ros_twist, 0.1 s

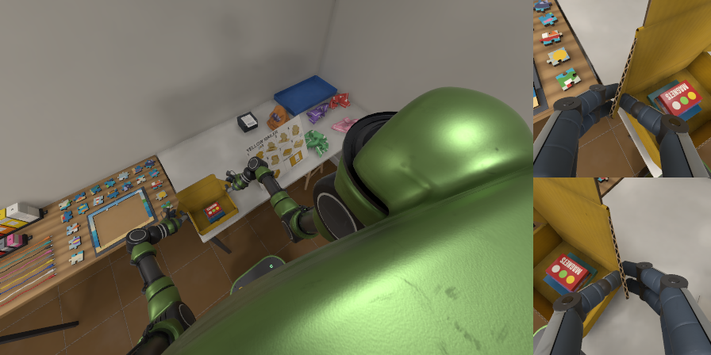R 582 -141 157, 60 41 -69, 61 -79 6, 0, tips 0 -7 144, 12 6 146, -12 8 146. L 582 126 157, 63 -37 -68, -55 -83 -6, 0, tips 0 4 143, 12 -8 146, -12 -13 145. Base. Camera 88 -40 1017, 40 -30 -86, -59 -80 0

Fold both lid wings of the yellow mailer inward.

right_twist: {linear: {x: -0.019, y: 0.038, z: -0.008}, angular: {x: 0.07, y: -0.05, z: -0.70}}
right_gripper: {position: 0.000}
right_thumb: {thumb_x: 0.000, thumb_y: 0.000, thumb_z: 0.000}
right_index: {index_x: 0.000, index_y: 0.000, index_z: 0.000}
right_middle: {middle_x: 0.000, middle_y: 0.000, middle_z: 0.000}
left_twist: {linear: {x: -0.015, y: -0.030, z: -0.011}, angular: {x: -0.13, y: -0.04, z: 0.63}}
left_gripper: {position: 0.000}
left_thumb: {thumb_x: 0.000, thumb_y: 0.000, thumb_z: 0.000}
left_index: {index_x: 0.000, index_y: 0.000, index_z: 0.000}
left_middle: {middle_x: 0.000, middle_y: 0.000, middle_z: 0.000}
cmd_vel: {linear: {x: 0.000, y: 0.000}, angular: {z: 0.00}}
